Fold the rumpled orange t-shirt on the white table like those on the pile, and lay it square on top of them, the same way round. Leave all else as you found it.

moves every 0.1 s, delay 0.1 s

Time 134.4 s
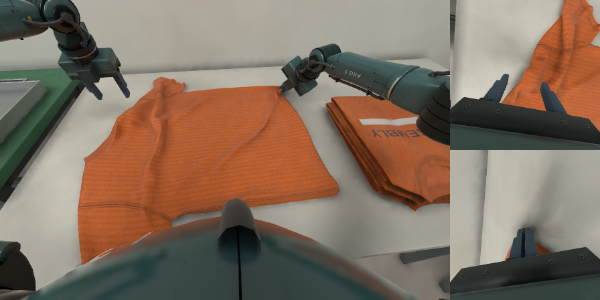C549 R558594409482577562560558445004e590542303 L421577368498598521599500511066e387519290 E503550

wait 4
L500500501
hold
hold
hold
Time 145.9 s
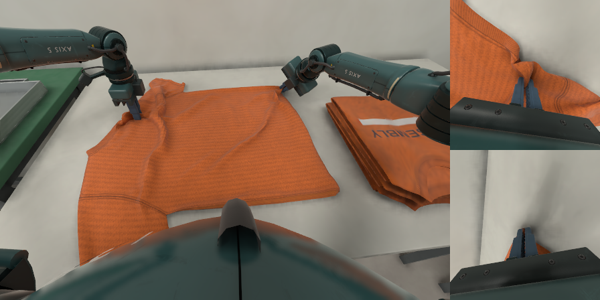C549 R558594409482577562560558445004e590542303 L431597368495600499493500600007e401523303 E503550

L495481499499500512500
L495484499499500513500
L495487499498500513500
L495487499498499513500
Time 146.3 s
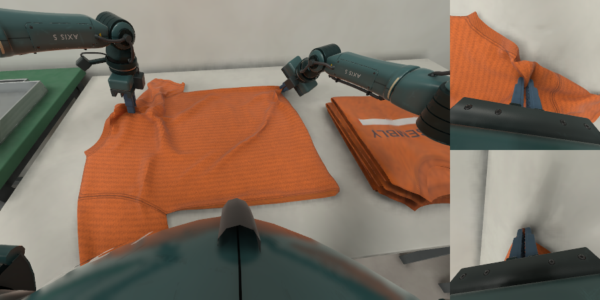C549 R558594409482577562560558445004e590542303 L429589368477597498493500600007e405518305 E503550

L495488499498500513500
L495489499499500513500
L495491499499500513500
L495493499498500513500
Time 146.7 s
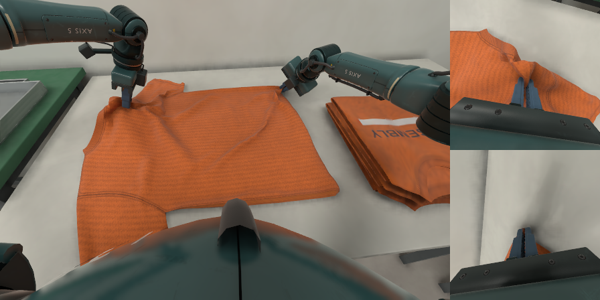C549 R558594409482577562560558445004e590542303 L427584367459591496492501600007e411515307 E503550

L496496499499500510500
L497498499499500507500
L499499499
hold
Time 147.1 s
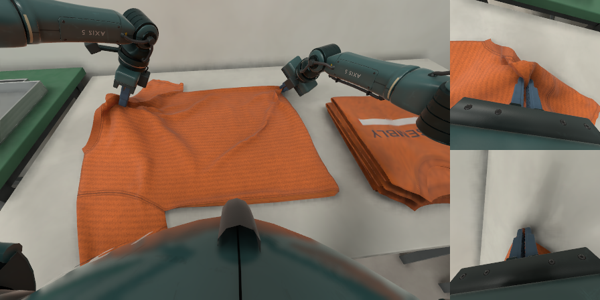C549 R558594409482577562560558445004e590542303 L426582367448585494492502600007e416514309 E503550

hold
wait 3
L498501500501500497500e497497498
L497501500501500494500
L495501500501500490500
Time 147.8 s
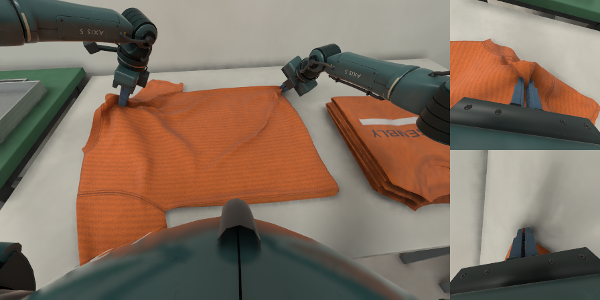C549 R558594409482577562560558445004e590542303 L425582367450586495492501600007e416513309 E503550

L495502500502500487500
L496503500502500486500
L499504500502500486500
L500504500501500487500
